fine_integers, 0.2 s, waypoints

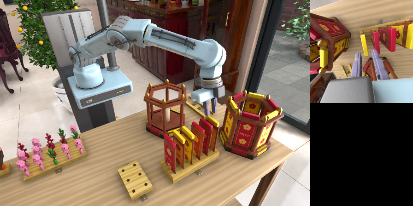R 736 292 210, 25 1 -97, 0 -100 -1, 23. Camera 1103 -141 615, -72 39 -57, 50 87 -4
73570,29195,20984,-31104,18,-4012,2300

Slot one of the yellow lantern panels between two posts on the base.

73465,29138,19184,-31049,23,-4112,1800
